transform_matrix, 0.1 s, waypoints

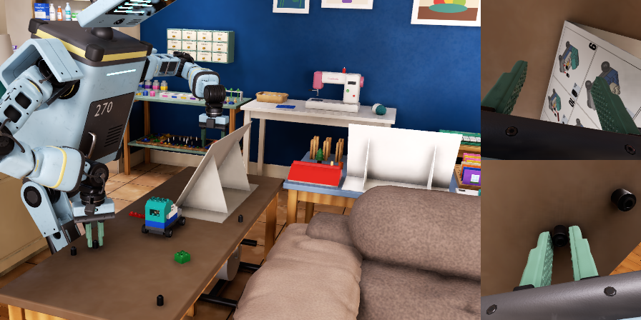R 220 -294 18, 0 0 -100, -74 -67 0, 19. L 311 399 158, 0 0 -100, 100 1 0, 70. Base. Camera 1010 -1412 655, -29 92 -28, 95 32 4
right matrix: 0.673 -0.740 0.004 0.220 -0.740 -0.673 -0.002 -0.294 0.004 -0.002 -1.000 0.018; gripper: 0.019
left matrix: -0.011 1.000 -0.005 0.311 1.000 0.011 -0.001 0.399 -0.001 -0.005 -1.000 0.158; gripper: 0.070
base: 0.000 0.000 0.000

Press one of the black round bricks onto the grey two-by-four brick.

right matrix: 0.673 -0.740 0.004 0.220 -0.740 -0.673 -0.002 -0.294 0.005 -0.002 -1.000 0.019; gripper: 0.000
left matrix: -0.012 1.000 -0.004 0.311 1.000 0.012 0.001 0.399 0.001 -0.004 -1.000 0.158
